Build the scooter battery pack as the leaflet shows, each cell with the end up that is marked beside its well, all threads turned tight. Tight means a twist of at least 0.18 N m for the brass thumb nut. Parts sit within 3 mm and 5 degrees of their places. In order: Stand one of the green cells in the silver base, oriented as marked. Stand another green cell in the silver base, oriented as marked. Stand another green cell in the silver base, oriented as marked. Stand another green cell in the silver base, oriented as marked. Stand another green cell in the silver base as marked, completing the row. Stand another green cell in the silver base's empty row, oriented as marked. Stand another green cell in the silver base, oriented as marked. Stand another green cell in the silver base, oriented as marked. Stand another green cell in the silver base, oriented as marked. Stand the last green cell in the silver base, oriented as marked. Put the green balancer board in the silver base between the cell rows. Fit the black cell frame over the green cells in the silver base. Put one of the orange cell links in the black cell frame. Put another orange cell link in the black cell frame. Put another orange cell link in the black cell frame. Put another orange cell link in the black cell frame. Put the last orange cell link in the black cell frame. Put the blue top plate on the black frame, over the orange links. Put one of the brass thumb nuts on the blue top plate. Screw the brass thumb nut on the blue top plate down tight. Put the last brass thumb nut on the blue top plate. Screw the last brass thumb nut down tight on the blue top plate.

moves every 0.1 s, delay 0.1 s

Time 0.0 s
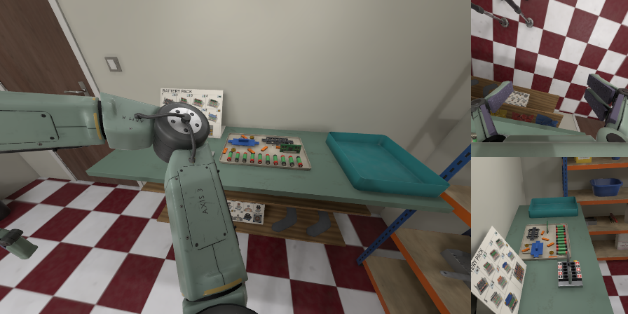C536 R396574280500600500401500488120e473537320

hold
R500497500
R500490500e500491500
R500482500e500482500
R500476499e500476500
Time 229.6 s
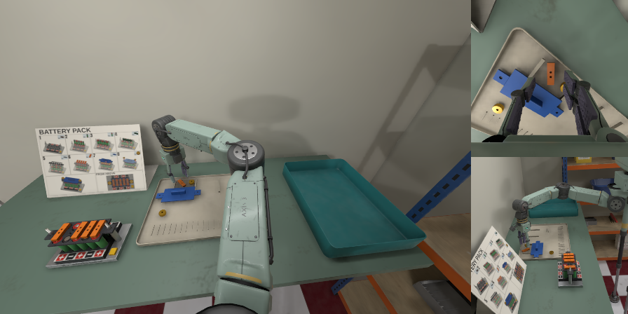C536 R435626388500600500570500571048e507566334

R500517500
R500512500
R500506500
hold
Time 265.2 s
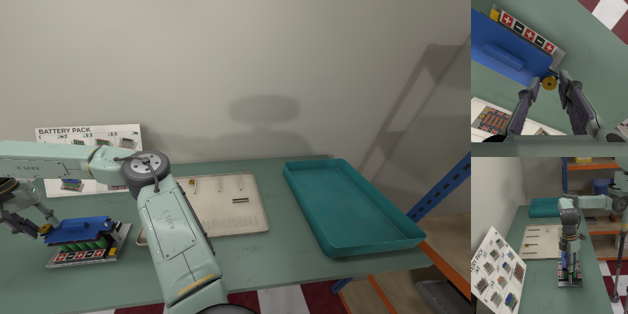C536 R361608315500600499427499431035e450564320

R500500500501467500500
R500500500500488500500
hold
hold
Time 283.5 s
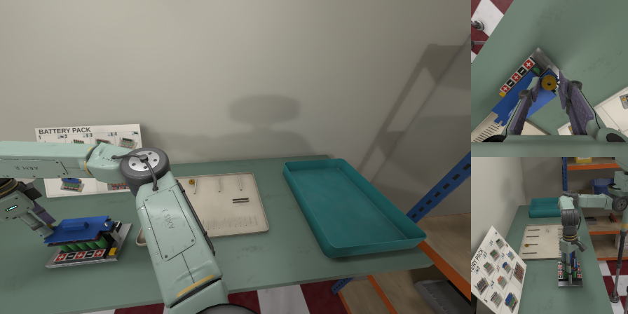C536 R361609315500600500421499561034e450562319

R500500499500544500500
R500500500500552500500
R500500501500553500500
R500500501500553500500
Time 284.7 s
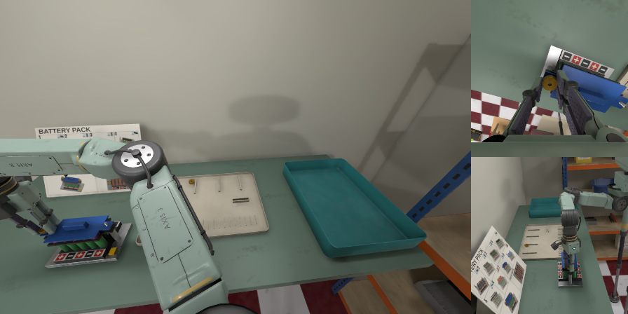C536 R360609315500600500594500534025e450556318

R501500500500552500500
R500500499500540499500
R500500499500527499500
R500500500500496500500
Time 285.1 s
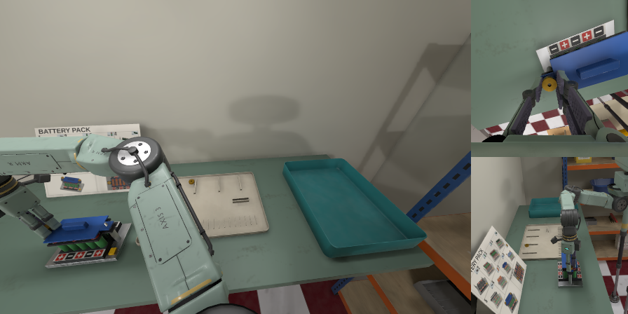C536 R361609315501600500596499472025e451554317

hold
hold
hold
hold
R500500500500505500500
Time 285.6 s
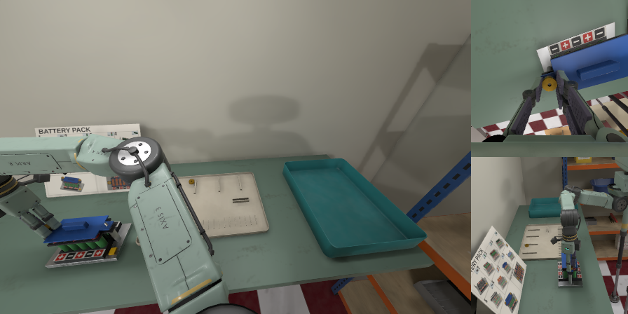C536 R361609315500600500598500479024e451554317

R500500500500511500500
R500500500500515500500
R500500500500516500500
R500500500500516500500
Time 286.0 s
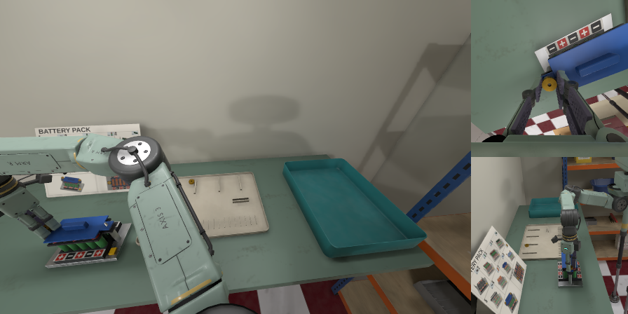C536 R361609315500600500594500465026e451553317

R500500500500516500500
R500500500500515500500
R501500501500513500500
R501500501500509500500
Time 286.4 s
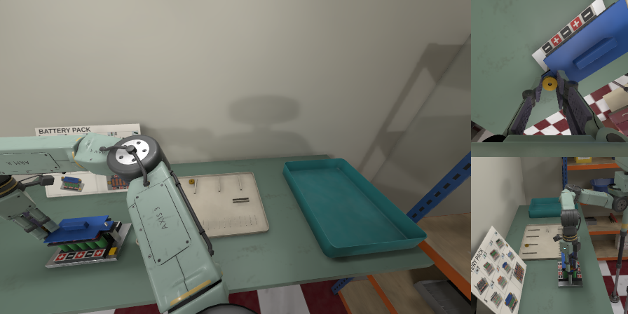C536 R361609315500600500584500446025e451553317

hold
hold
R501500500500506500500
R501500500500512500500
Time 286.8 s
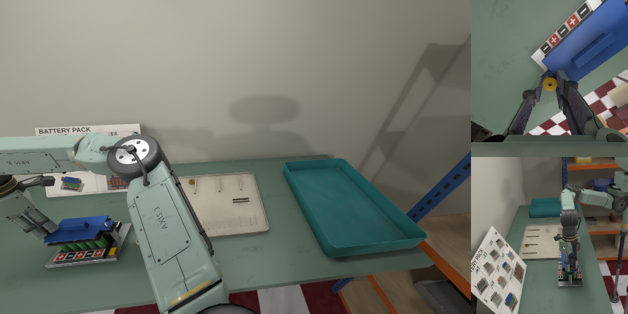C536 R361609315500600500581500441024e451552317

R501500500500514500500
R500499500500515500500
R500499500501515500500
R500499500501515500500
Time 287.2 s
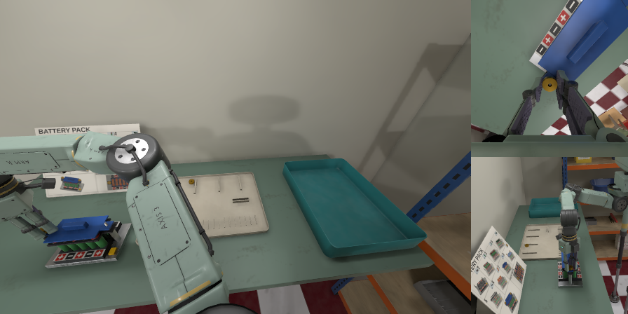C536 R361609315500600499567500426025e451552316

R500499500500515500500
R499499500500513500500
R499499500500509500500
hold
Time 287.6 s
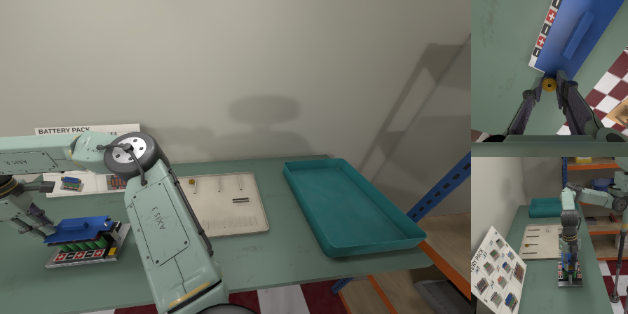C536 R361609315501600500552500415024e451551316

hold
R500500500500500500500
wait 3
R500500500500500500512
hold
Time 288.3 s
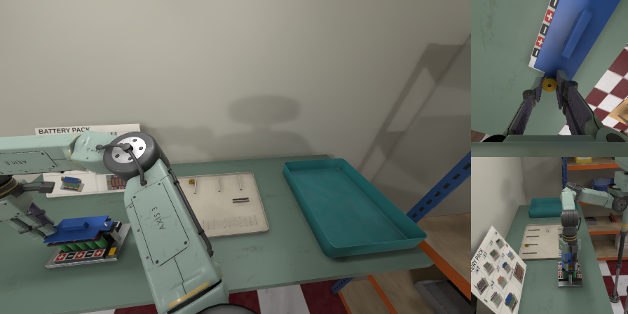C536 R361609315501600500550500414024e451550316

hold
hold
R500499500
R500490500
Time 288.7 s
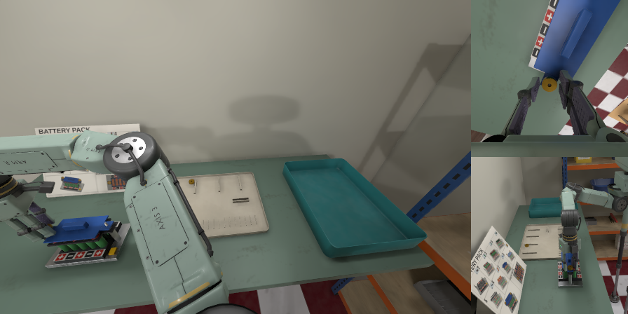C536 R361609315501600500550500414036e451550316

R501477501500499501500
R510474509500489501500
R523479520500476500500
R535492530500466499500
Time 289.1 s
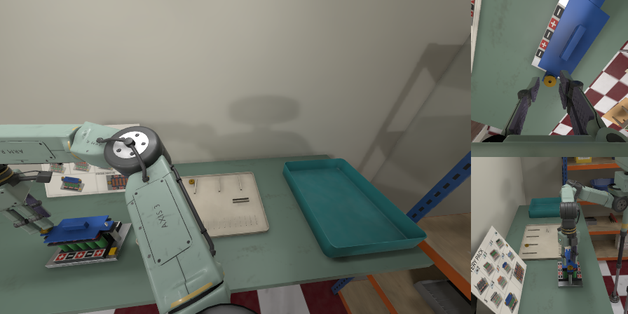C536 R364601318500600500559500420036e453547316

R539502534500461500500
R542509536500458500500
R541510535500459500500
R540509535500459499500
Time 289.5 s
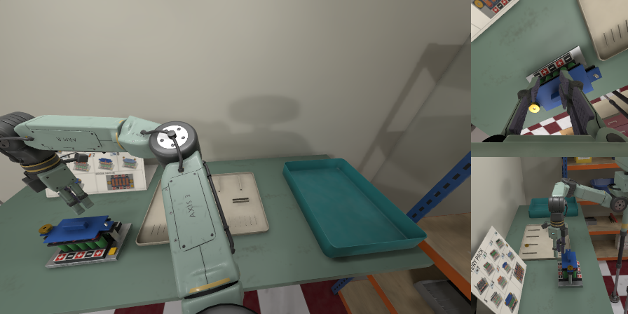C536 R380602332499600501593501464036e468548324

R541510535500458499500
R541510534500459499500
R542510536500458500500
R541509535500459500500
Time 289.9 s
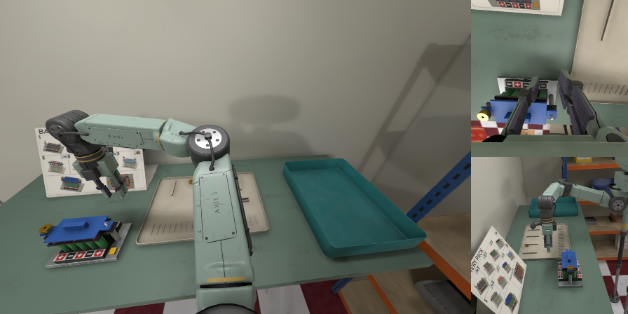C536 R398606347499600501597500523036e485553330

R541509536500458499500
R542509536500457499500
R542510536500457499500
R541510535500459500500
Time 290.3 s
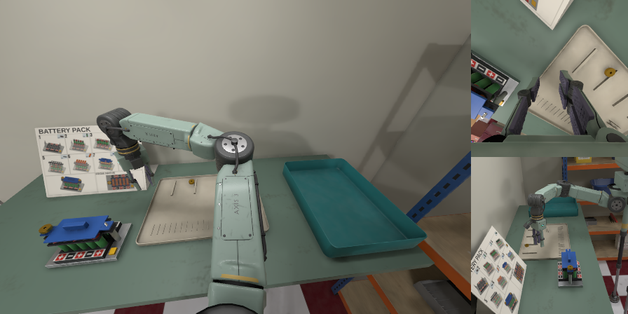C536 R415610362500600500566500575036e499558332

R541509535500458500500
R541509535500458500500
R540509535500458499500
R541510536500458499500
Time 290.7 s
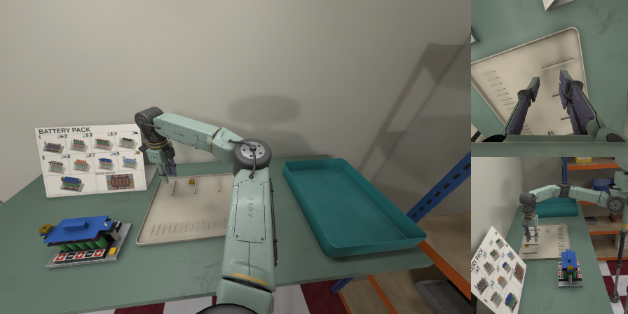C536 R432614377499600499512501599036e510564333

R538511533500461500500
R529515524501472500500
R514519512501486500500
R503515503501495499500
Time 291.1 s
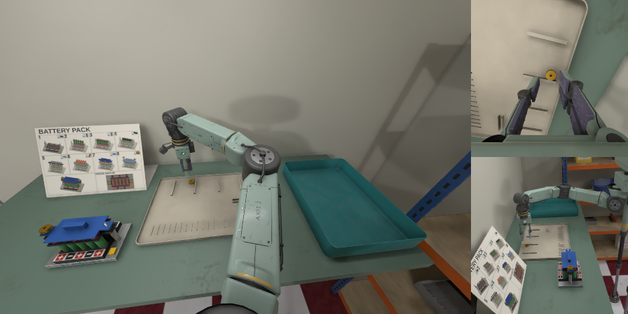C536 R446619388500600499466500594036e516568333

hold
hold
R500500500500500500500
hold
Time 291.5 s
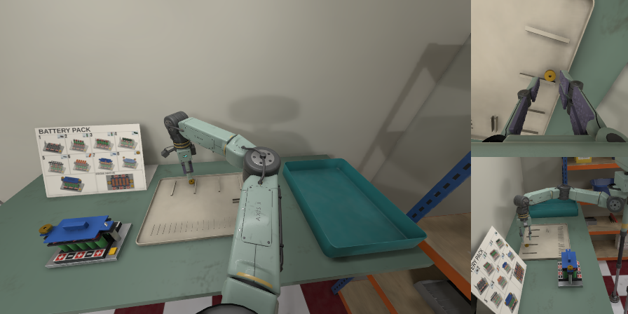C536 R446622389500600500464500593036e517570333

R500500500500500500496
R500502499
R500504500
R500506501
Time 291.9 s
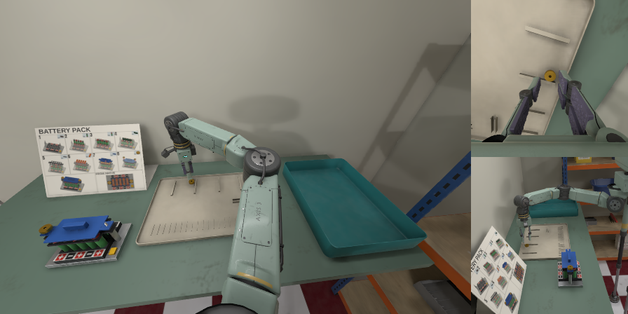C536 R446623388500600500463500593032e517570333

R500506501
R500506500
R501506500
R501506500
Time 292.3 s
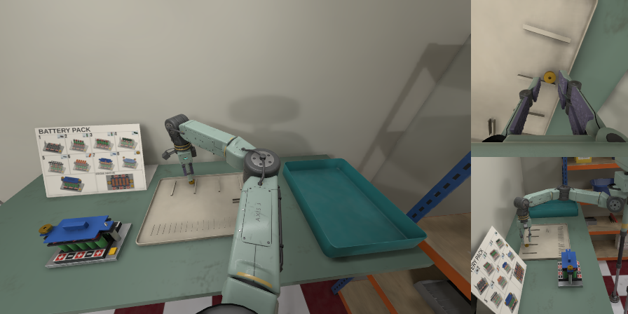C536 R446625389500600500463500593032e517571333

R500506500
R499506500
R500506500
R500506500
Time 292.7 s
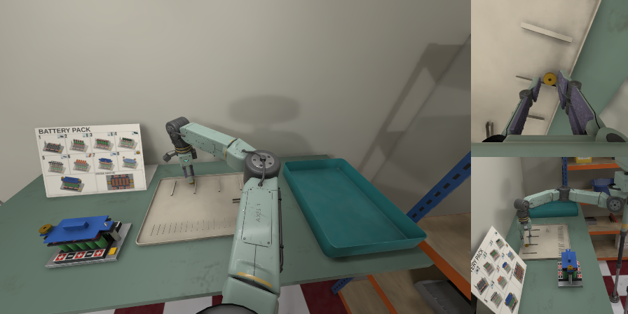C536 R446628389500600500463500593032e517572333

R500506500
R500506500
R500506500
R500506500
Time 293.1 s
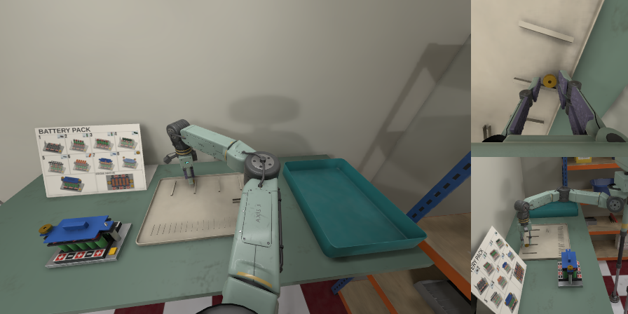C536 R447630389500600500463500593032e517574333

R500506500
R500506500
R500505500
R500504500
